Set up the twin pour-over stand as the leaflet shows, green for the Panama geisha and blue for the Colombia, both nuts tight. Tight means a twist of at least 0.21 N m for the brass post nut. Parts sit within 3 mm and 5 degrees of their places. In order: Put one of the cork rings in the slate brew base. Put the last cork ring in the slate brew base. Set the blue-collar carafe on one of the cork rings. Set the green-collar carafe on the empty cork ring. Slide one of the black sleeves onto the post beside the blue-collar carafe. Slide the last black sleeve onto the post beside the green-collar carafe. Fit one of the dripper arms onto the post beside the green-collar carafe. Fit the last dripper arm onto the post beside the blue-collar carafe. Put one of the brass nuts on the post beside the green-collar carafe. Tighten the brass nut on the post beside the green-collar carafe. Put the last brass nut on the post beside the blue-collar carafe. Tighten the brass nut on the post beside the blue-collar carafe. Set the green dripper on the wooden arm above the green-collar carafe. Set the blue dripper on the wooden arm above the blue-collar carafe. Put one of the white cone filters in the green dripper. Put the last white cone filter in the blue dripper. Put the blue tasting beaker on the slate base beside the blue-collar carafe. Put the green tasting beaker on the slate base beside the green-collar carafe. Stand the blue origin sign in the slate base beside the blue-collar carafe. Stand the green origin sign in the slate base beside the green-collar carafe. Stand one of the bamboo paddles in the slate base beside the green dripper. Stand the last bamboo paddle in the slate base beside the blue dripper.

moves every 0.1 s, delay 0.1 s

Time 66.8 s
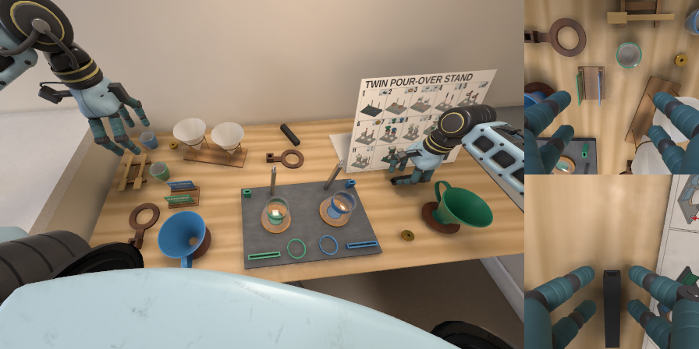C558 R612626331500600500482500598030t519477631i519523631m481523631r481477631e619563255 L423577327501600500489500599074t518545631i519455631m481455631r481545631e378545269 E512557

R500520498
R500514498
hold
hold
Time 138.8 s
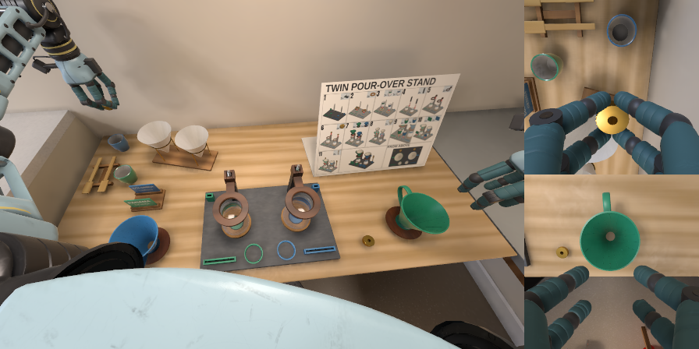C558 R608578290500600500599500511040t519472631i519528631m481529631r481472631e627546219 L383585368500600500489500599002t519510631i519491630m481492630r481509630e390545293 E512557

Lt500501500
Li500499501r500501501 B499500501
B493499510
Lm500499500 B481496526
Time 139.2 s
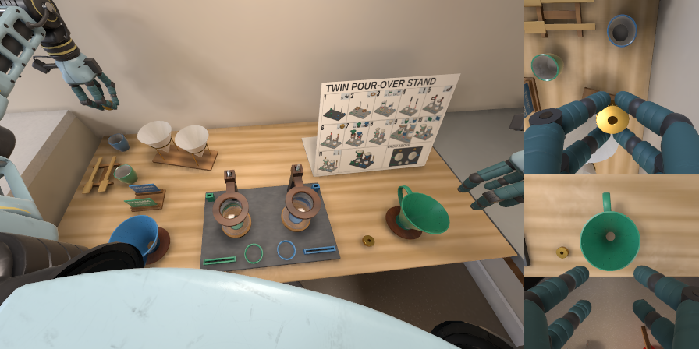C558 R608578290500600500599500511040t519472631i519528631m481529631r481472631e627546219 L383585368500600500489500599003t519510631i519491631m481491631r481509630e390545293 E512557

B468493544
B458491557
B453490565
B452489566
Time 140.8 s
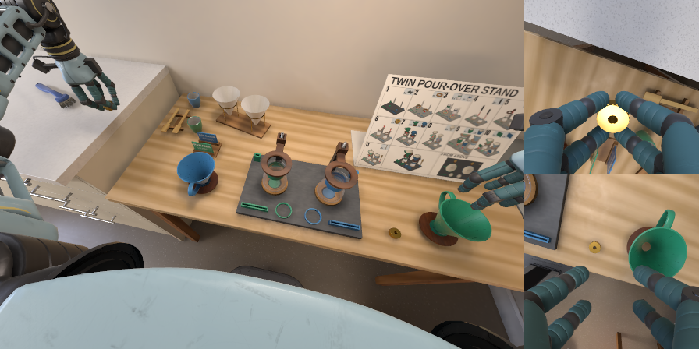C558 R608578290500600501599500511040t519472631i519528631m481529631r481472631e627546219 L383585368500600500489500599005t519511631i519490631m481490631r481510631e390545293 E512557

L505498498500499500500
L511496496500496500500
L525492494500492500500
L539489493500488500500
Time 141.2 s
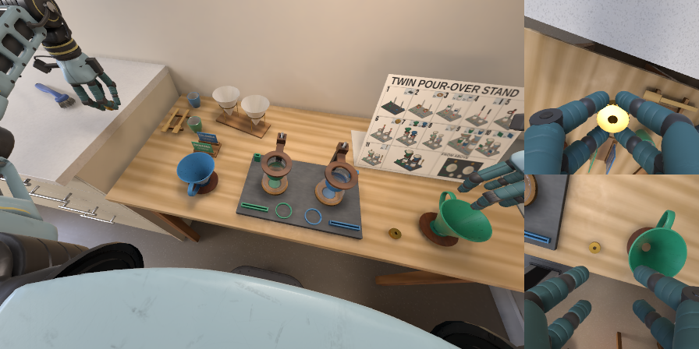C558 R608578290500600500599500511040t519472631i519528631m481529631r481472631e627546219 L385585367500600500487500599005t519511631i519490631m481490631r481510631e390545292 E512557

L554487491500483500500
L565485489500480500500
L572485488500477500500
L576486487499476499500
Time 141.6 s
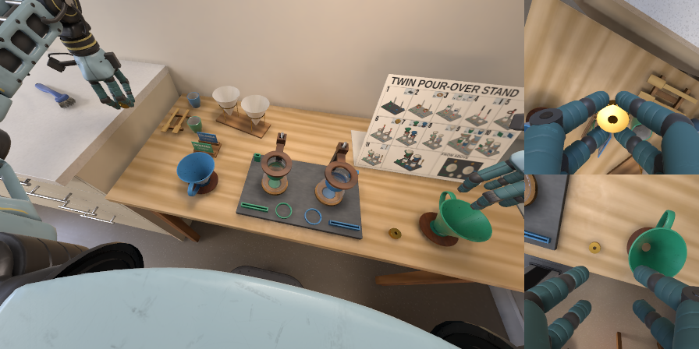C558 R608578290500600500599500511040t519472631i519528631m481529631r481472631e627546219 L401581365499600500470500595005t519511631i519490631m481490631r481510631e389545291 E512557

L578488487499476499500
L579491486499476499500
L579493486499475499500
L580496486499475499500e523496521
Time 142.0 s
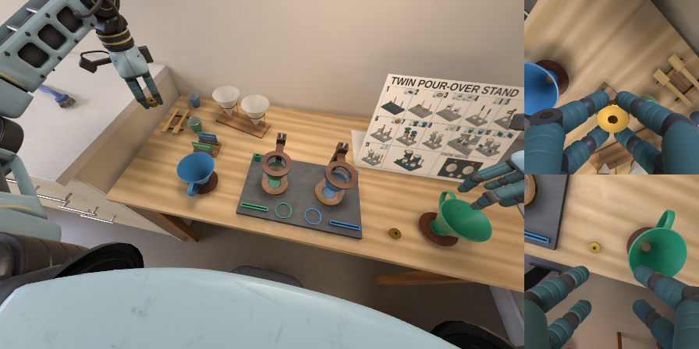C558 R608578290500600500599500511040t519472631i519528631m481529631r481472631e627546219 L425578362499600500446500584005t519511631i519490631m481490631r481510631e392545295 E512557

L580497486499475499500
L580498486500476500500
L580499486500475500500
L580500486500476500500
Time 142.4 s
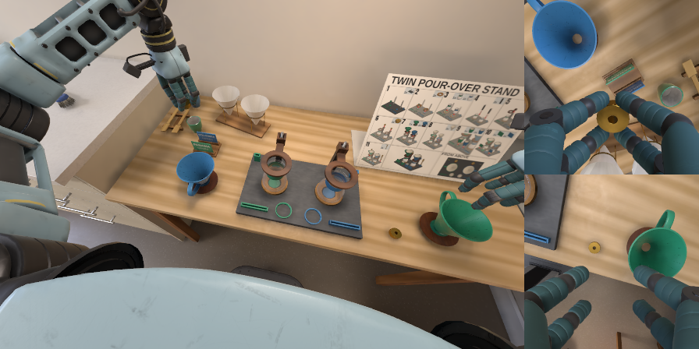C558 R608578290500600500599500511040t519472631i519528631m481529631r481472631e627545219 L449576358499600499426500567005t519511631i519490631m481490631r481510631e400543302 E512557

L579502486500475499500e544491525
L579503487500476499500e546489522
L579505487500475499500e551490521
L578507487500475499500e555493519
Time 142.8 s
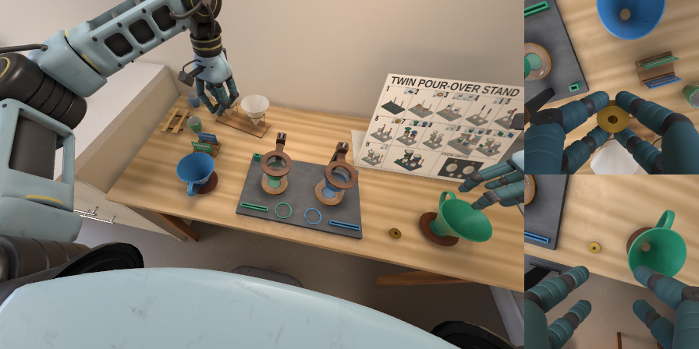C558 R608578290500600500599500511040t519472631i519528631m481529631r481472631e627546219 L477578354499600499410499543005t519511631i519490631m481490631r481510631e417540312 E512557

L578510487500475499500
L576513487500476499500
L571515487500478500500
L562517488500480500500
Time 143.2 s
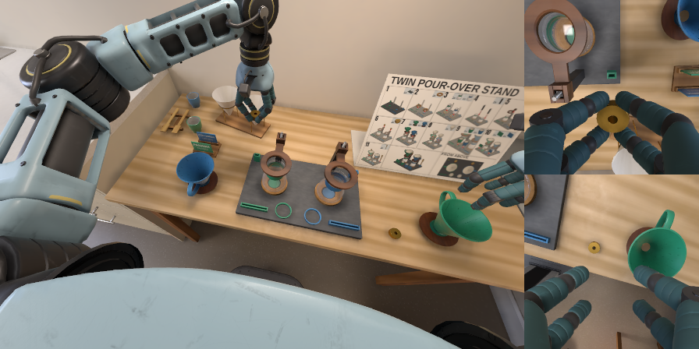C558 R608578290500600500599500511040t519472631i519528631m481529631r481472631e627546219 L498581351499600498402499521005t519511631i519490631m481490631r481510631e430539315 E512557

L547518491500485499500
L532519494501489499500
L517517496
L507513498
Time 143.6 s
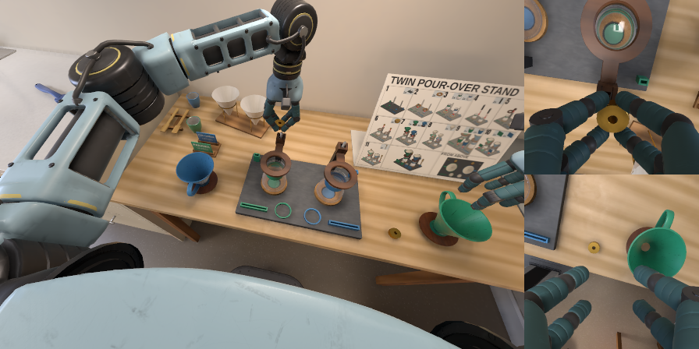C558 R608578290500600500599500511040t519472631i519528631m481529631r481472631e626546219 L513586348499600498400499505005t519511631i519490631m481490631r481510631e444541317 E512557

L502507499
hold
hold
L499500499
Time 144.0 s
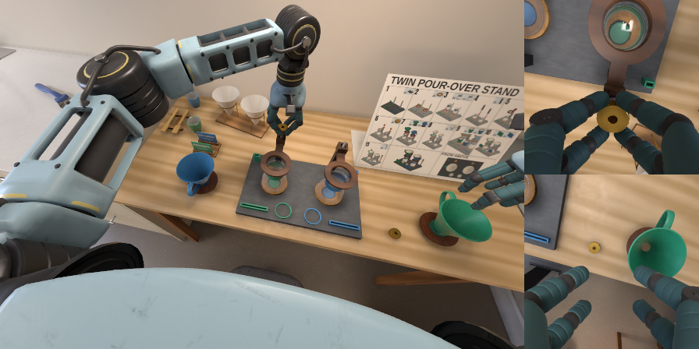C558 R608578290500600500599500511040t519472631i519528631m481529631r481472631e627546219 L514589348499600498400499503005t519511631i519490631m481490631r481510631e445542317 E512557

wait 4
L497499499
hold
hold
hold
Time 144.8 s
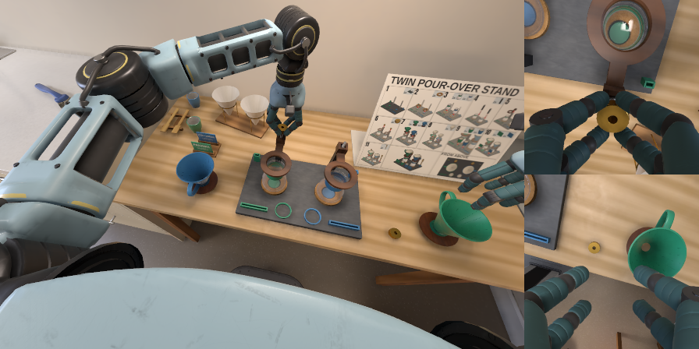C558 R608578290500600500599500511040t519472631i519528631m481529631r481472631e627546219 L514589348499600498400499503005t519511631i519490631m481490631r481510631e445542317 E512557

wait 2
L499500498500500499500
L499500498501500498500
L499501498
L499502499
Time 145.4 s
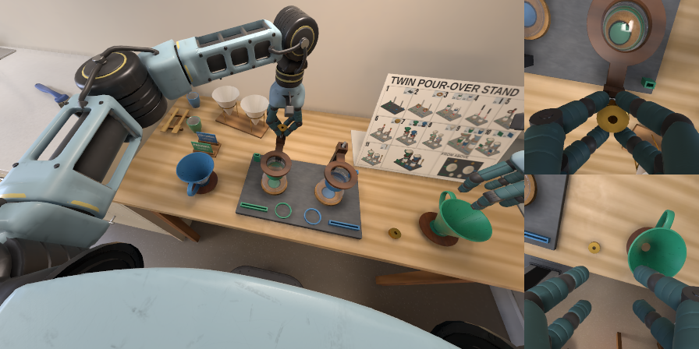C558 R608578290500600500599500511040t519472631i519528631m481529631r481472631e627546219 L514589348500600499400500503005t519511631i519490631m481490631r481510631e444542317 E512557

L499504499
L499506499
L499507499
L499507499
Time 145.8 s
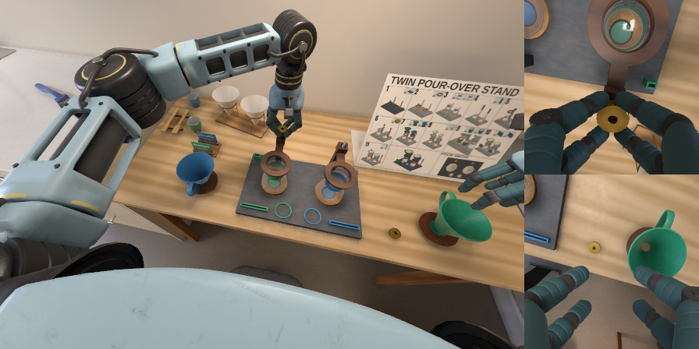C558 R608578290500600500599500511040t519472631i519528631m481529631r481472631e627546219 L514591348501600499400501503005t519511631i519490631m481490631r481510631e444543317 E512557

L499506499
L499505499
hold
hold
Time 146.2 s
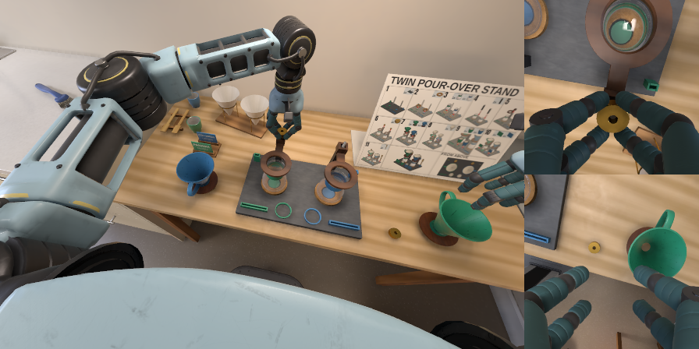C558 R608578290500600500599500511040t519472631i519528631m481529631r481472631e627546219 L514593348501600499400501503005t519511631i519490631m481490631r481510631e444544317 E512557

hold
hold
L499500499500522500500
L499500499500545500500
L499500500500565500500
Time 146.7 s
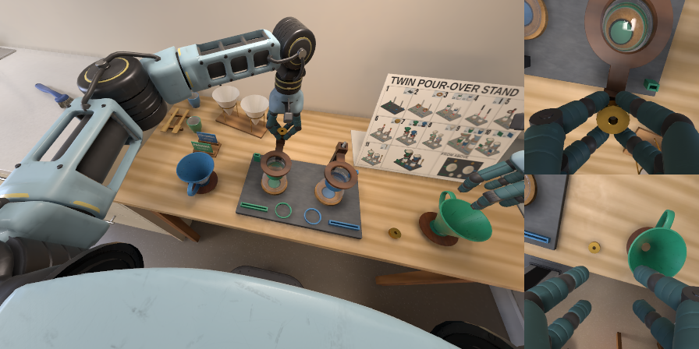C558 R608578290500600500599500511040t519472631i519528631m481529631r481472631e627546219 L514593348501600499401501512005t519511631i519490631m481490631r481510631e444544317 E512557

L499500500500573500500
L499500500500576500500
L499500500500577500500
L499500500500577500500
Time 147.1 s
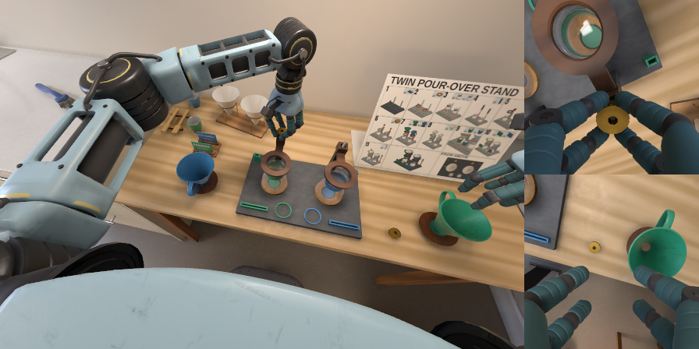C558 R608578290500600500599500511040t519472631i519528631m481529631r481472631e627546219 L514593348500600499429501571004t519510631i519490631m481490631r481510631e444545317 E512557

L499500500500577500500
L499500500500577499500
L499500500500577499500
L499500499500577499500
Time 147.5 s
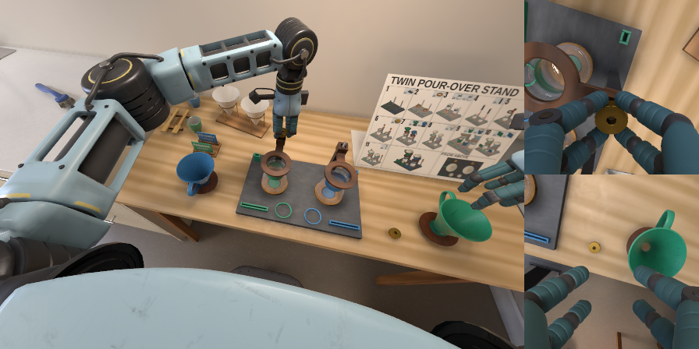C558 R608578290500600500599500511040t519472631i519528631m481529631r481472631e627546219 L514593348499600499504501600005t519510631i519489632m481490631r481510631e445545317 E512557

L499500499501577500500
L499500499501577500500
L499500499500578500500
L499500499500578500500
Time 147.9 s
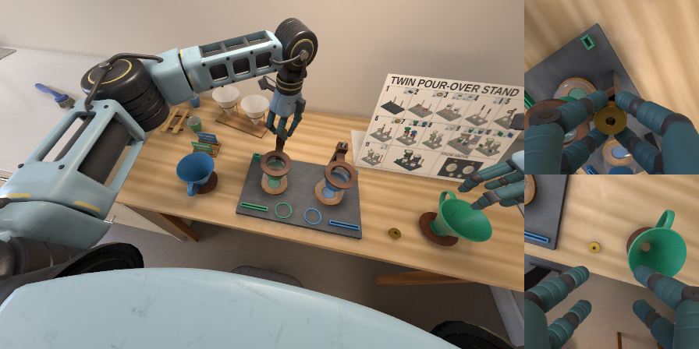C558 R608578290500600500599500511040t519472631i519528631m481529631r481472631e627546219 L514593348499600500576501565005t519510631i519489632m481490631r481510631e444545317 E512557

L499500500500577500500
L499500500500577499500
L499500500500577499500i500502499m500501500r500499500
L499500500500577499500
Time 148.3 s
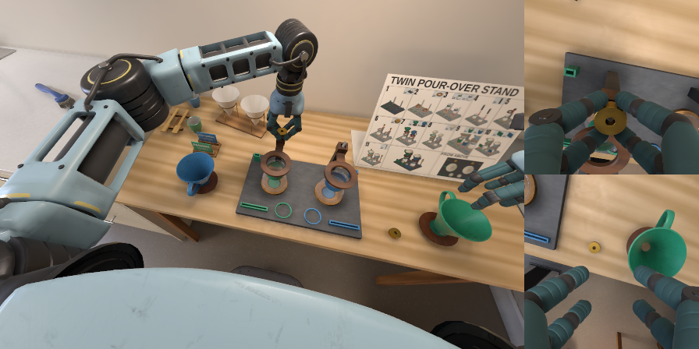C558 R608578290500600500599500511040t519472631i519528631m481529631r481472631e627546219 L514593348499600501599501488006t519511631i519489632m481490631r481510631e444545317 E512557

L499500500500577500500
L499500500500577500500
L500500500500577500500
L500500500500577500500
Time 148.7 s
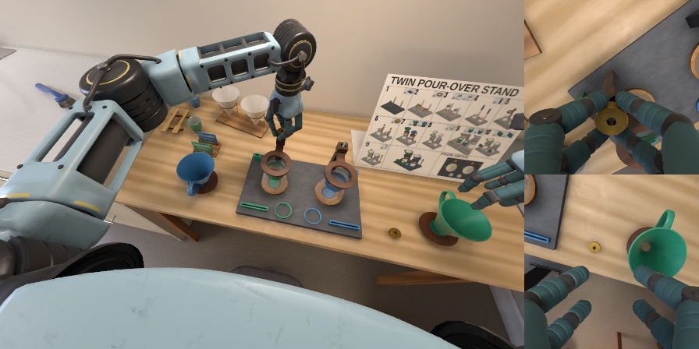C558 R608578290500600500599500511040t519472631i519528631m481529631r481472631e627546219 L514593348500600501558501419005t519511631i519490631m481491631r481510631e444545317 E512557

L500500500500577500500
L500500500500577500500
L500500499500577500500
L500499499499572500500
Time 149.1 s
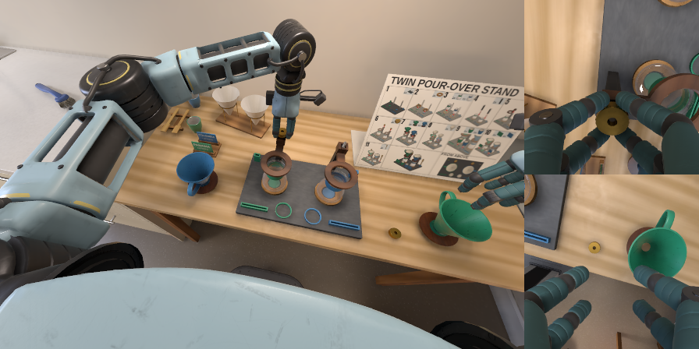C558 R608578290500600500599500511040t519472631i519528631m481529631r481472631e627546219 L514593348500600501480501402005t519511631i519490631m481491631r481510632e444545317 E512557

L499499499499564500500
L499500499499545500500
L499500499500526499500
hold
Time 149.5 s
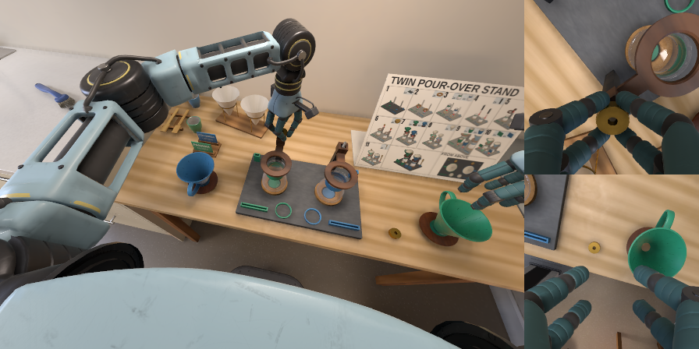C558 R608578290500600500599500511040t519472631i519528631m481529631r481472631e627546219 L514593348501600500421500438005t519511631i519491631m481491631r481510632e444546317 E512557

hold
L499499499500501500500
hold
R499499499500499500500t500505500i500495500m500495500r500505500 L500500499
R497495500500494500500 Lt500502500i500498500m500497500r500501499
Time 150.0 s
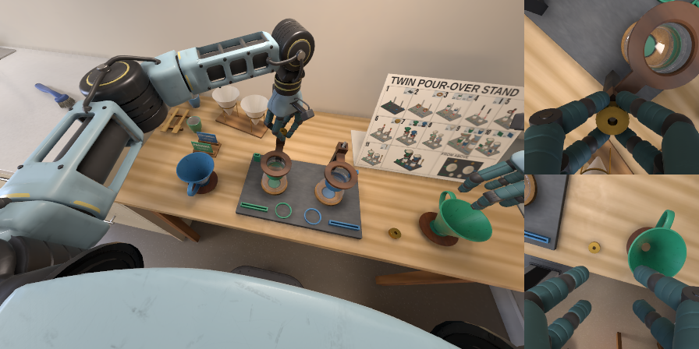C558 R608578290500600500599500511040t519472631i519528631m481529631r481472631e627546219 L514593348501600500416501446005t519511631i519491631m481491631r481510632e443546317 E512557

R494491502500487500500t500505500i500495500 L499499499t500506500i500493501m500492501r500506500
R487486506500474500500t500504500i500496500m500496500r500504500 L499497499t500508500i500490501m500489501r500509500
R480483511500461500500t500503499i500496499m500496499r500504499 L499493499500499500500t500508500i500491500m500490501r500509500
R471483516500450500500t500505499i500491498m500492498r500508498 L498482499500494500500t500504500m500494500
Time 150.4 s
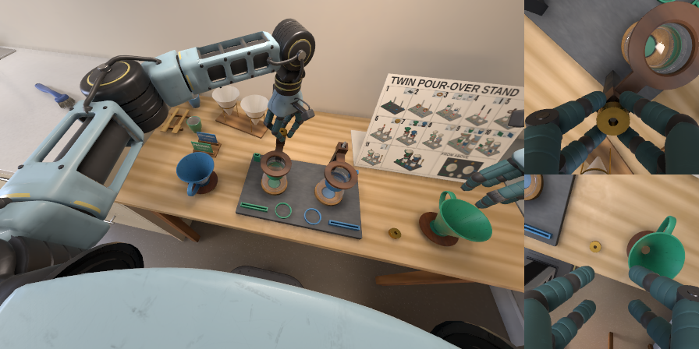C558 R606575291500600500596500527028t519478631i519522631m481523631r481477631e627544222 L514593348501600500416501446017t519517631i519484632m481484631r481516631e443545317 E512557

R464485521500443500500t500501500i500498500m500498500r500502500 L497470499500487500500
R459489523500439500500t500504499i500494499m500495499r500505499 L494456499500474500500r500501500
R457493525501437500500t500498501i500503501m500502501r500497501e494482539 L490446498500462500500
R457496525501437500500i500503501m500502501 L481442495499450500500
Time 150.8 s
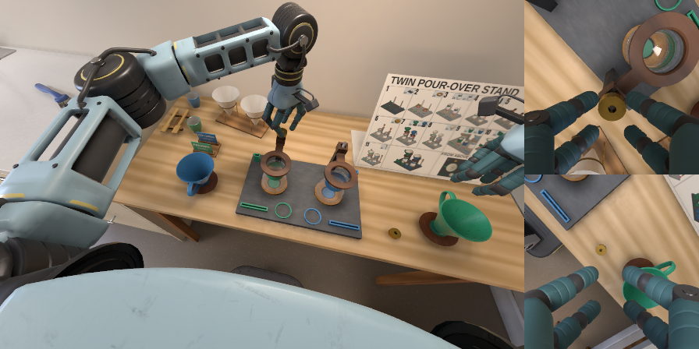C558 R597571297500600500570500571021t519481630i519518630m481519630r481481630e626540230 L513586348501600500422500437024t519520631i519480631m481480631r481520631e443542317 E512557

R457497525501436500500r500497501 L471444493499443500500e479466494
R456498525500436500500 L458453490499439501500e467468492
R455499525500436500500 L448463488499438501500e455469488
R456500525500437500500 L439476486499437501500e445476484
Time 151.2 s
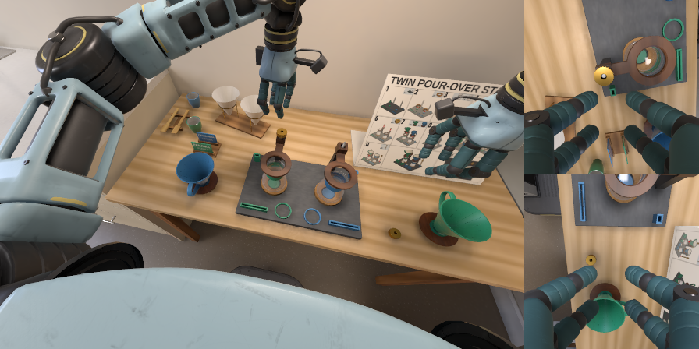C558 R582570306500600500501500600025t519479631i519520631m481521631r481479631e622534246 L504568346501600500476500403024t519520631i519480631m481480631r481520631e434531315 E512557

R456500525501437501500 L434486485499437500500e440485481
R456499525501437501500 L431493484499437500500e438493478
R456499525501436501500 L430497483499437500500
R456499525500436500500 L430499483498437501500
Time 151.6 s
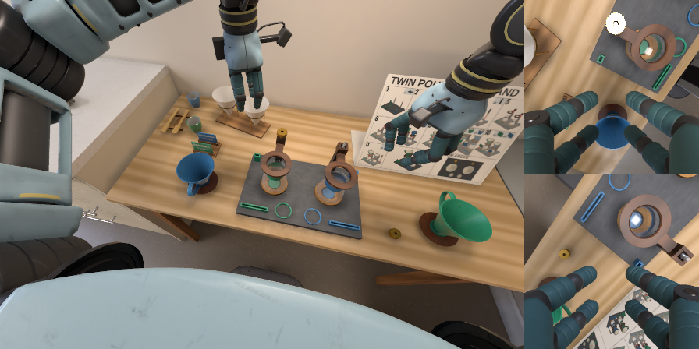C558 R571570313500600500445500583025t519479631i519520631m481521631r481479631e618532255 L488563342501600501534500406024t519520631i519480631m481480631r481520631e420527310 E512557

R456500525500436500500 L430500484498436501500
R457500525501436500500e470498538 L431501484498436501500
R457501525501436501500e468498536 L431500484499436501500
R457501525501436501500 L431500483499437501500
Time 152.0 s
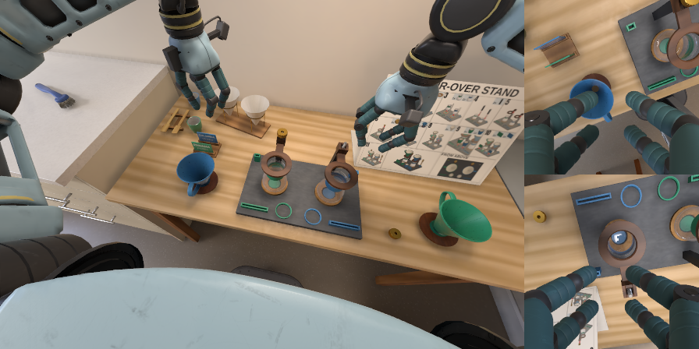C558 R558570321500600499404500529025t519479631i519520631m481521631r481479631e610532268 L467563337501600500586499448024t519520631i519480631m481480631r481520631e402529300 E512557

R457503525501437500500 L431501483499437501500
R458504525501437500500 L432504483499437501500
R458506525501437500500e462504529 L433509484499437501500
R459507525501436501500e461503526 L437517485499437501500
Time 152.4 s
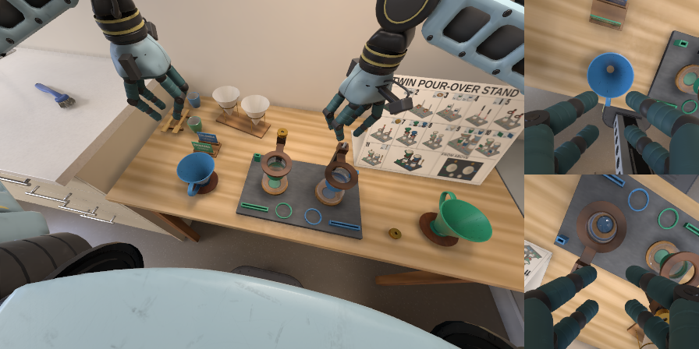C558 R543571330500600499411500454025t519479631i519521631m481521631r481479631e597532281 L443563332501600501598499522024t519520631i519480631m481480631r481520631e386536284 E512557

R459509524501436501500 L444525486499439501500
R460512524501436501500 L455531488499444501500
R460514524501436500500 L468534491499452501500
R461516524501437500500 L481529494499464501500
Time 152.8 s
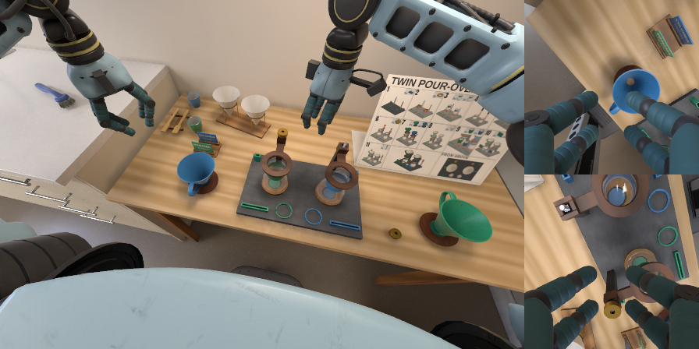C558 R531574337500600499453499412025t519479631i519521631m481521631r481479631e587533286 L428569329501600501570499571024t519520631i519480631m481480631r481520631e380542275 E512557

R463517523501438500500e456508514 L490522496500476501500
R467518520501444501500e460508511 L496512497500486501500
R473519517502452501500e467508508 L499506498
R481517511502465501500
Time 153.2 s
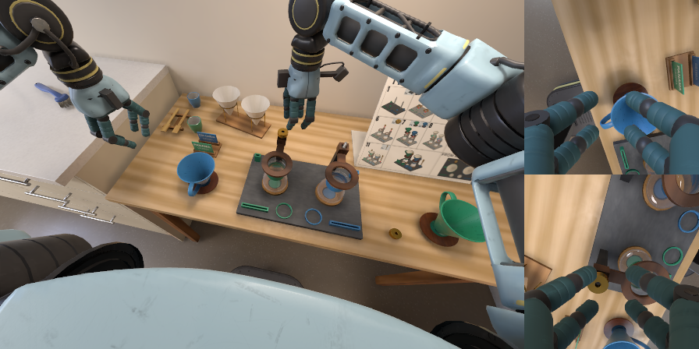C558 R518580345500600498524498403026t519479631i519521631m481521631r481479631e570537292 L423577327500600500542500591024t519520631i519480631m481480631r481520631e378545269 E512557

R489514507502478500500
hold
R499504501
hold
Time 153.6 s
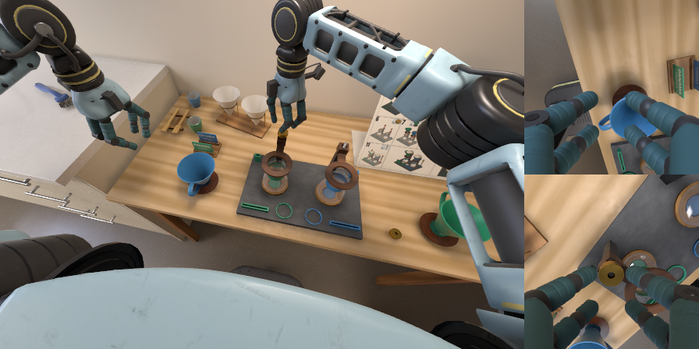C558 R514584348500600499547499412026t519479631i519521631m481521631r481479631e567538293 L422578327500600500541500591024t519520631i519480631m481480631r481520631e378545269 E512557

hold
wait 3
R502499498 L502499498
L503499498
hold
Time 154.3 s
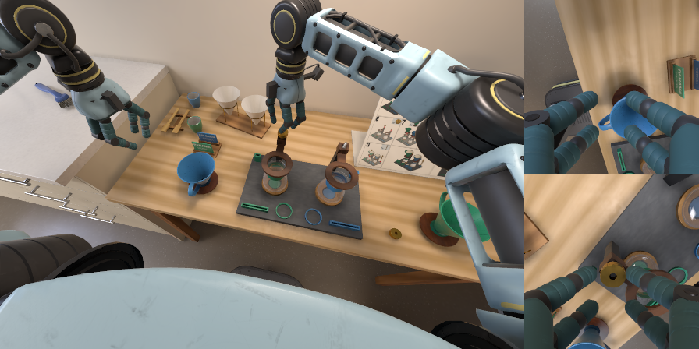C558 R514584348500600500548500412026t519479631i519521631m481521631r481479631e567538293 L422578327500600500541500591024t519520631i519480631m481480631r481520631e378545269 E512557

hold
hold
L501499499
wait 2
R501505498
R502512498500499501500
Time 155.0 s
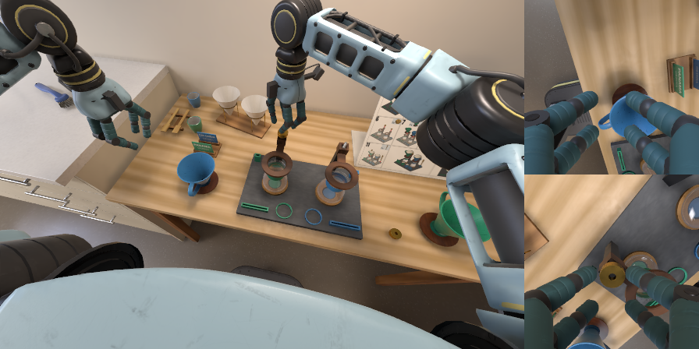C558 R514584348500600500548500412026t519479631i519521631m481521631r481479631e567538293 L423578327500600500541500591024t519520631i519480631m481480631r481520631e378545269 E512557

R502519498
R502523498
R501521498
R501516498
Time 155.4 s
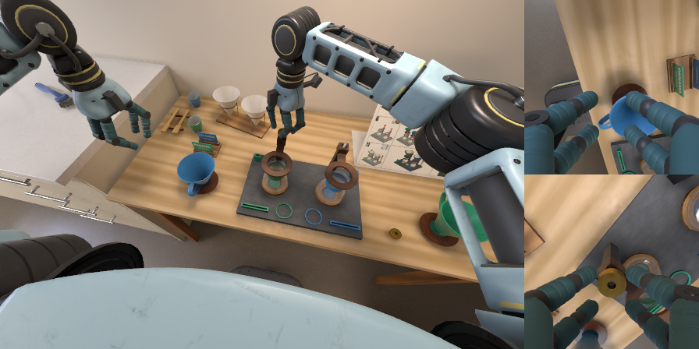C558 R514590348500600500548500412026t519479631i519521631m481521631r481479631e568541293 L423578327500600500541500591024t519520631i519480631m481480631r481520631e378545269 E512557

hold
hold
hold
hold
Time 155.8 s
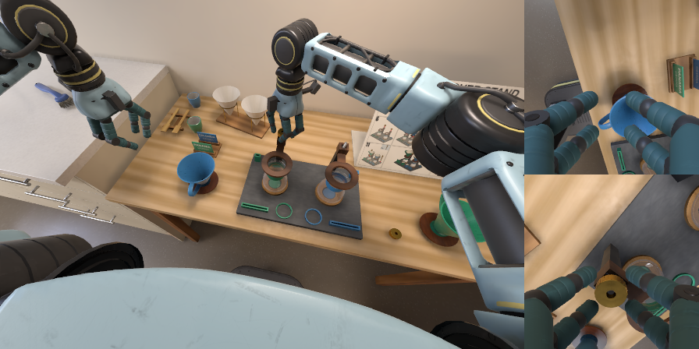C558 R514593347500600500548500412026t519479631i519521631m481521631r481479631e569543293 L423578327500600500541500591024t519520631i519480631m481480631r481520631e378545269 E512557

Rt500505500i500495500m500495500r500505500
hold
Rt500505500i500495500
Rt500505500i500495500m500495500r500505500
Rt500505500i500495500m500495500r500505500
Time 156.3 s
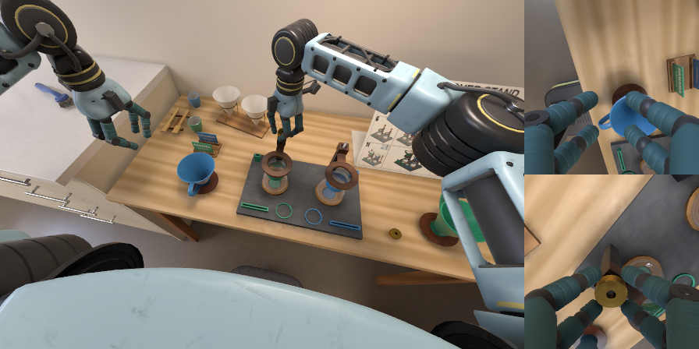C558 R514593347500600500548500412016t519484631i519516631m481516631r481484631e569543293 L423578327500600500541500591024t519520631i519480631m481480631r481520631e378545269 E512557

Rt500505500i500495500
Rt500504500i500496500m500495500r500505500
Rt500503499i500496499m500497499r500504499
Rt500505497i500492496m500493497r500508497
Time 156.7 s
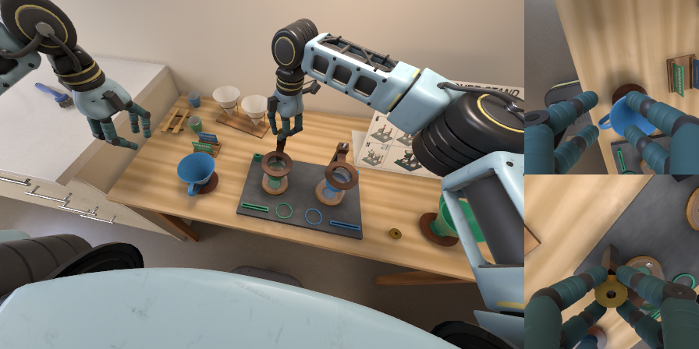C558 R514593347500600500548500412006t519490631i519511631m481511631r481488631e569543293 L423578327500600500541500591024t519520631i519480631m481480631r481520631e378545269 E512557

Ri500491496m500493497
R501500498500501500500t500505498i500490496m500493497r500509496
R501499498500509500500t500505499i500492497m500493498
R501499498500520500500i500494498r500509497
R501499499500539500500m500494498r500507498e498497500
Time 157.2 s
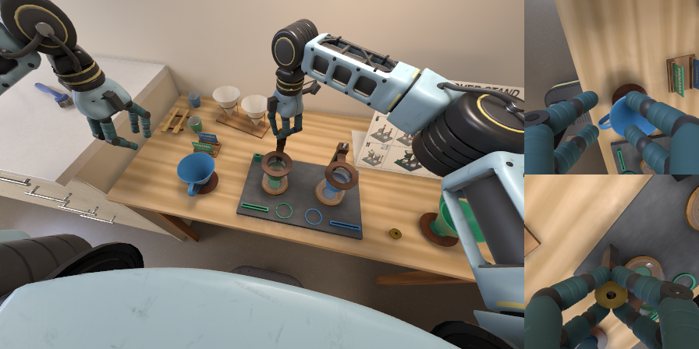C558 R514593347500600500547500412000t519492630i519507629m481508629r481491630e569543293 L423578327500600500541500591024t519520631i519480631m481480631r481520631e378545269 E512557

R501499499500556500500r500506498
R501499498500568500500m500495498r500505498
R501500498500574500500t499503499i500496498r500504498
R501500498500576500500t499502499i500496499m500496498r500503499e499499500
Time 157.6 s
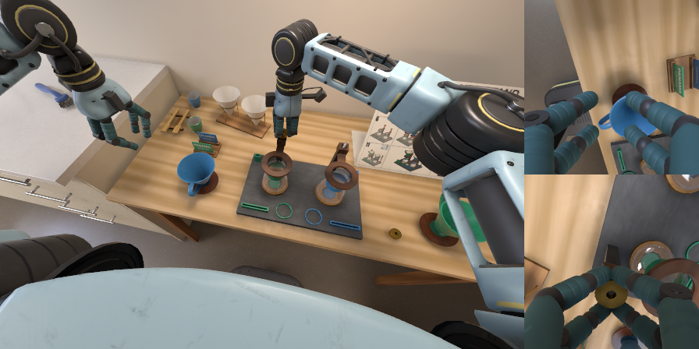C558 R514593347500600500499500400000t519493630i519507630m481508630r481492630e569543293 L423578327500600500541500591024t519520631i519480631m481480631r481520631e378545269 E512557

R501500498500577500500i500498499m500497499r500502499
R501499498500577500500t500501500i500499500m500498499r500501500
R501500499500577500500e497496500
R501500499500577500500
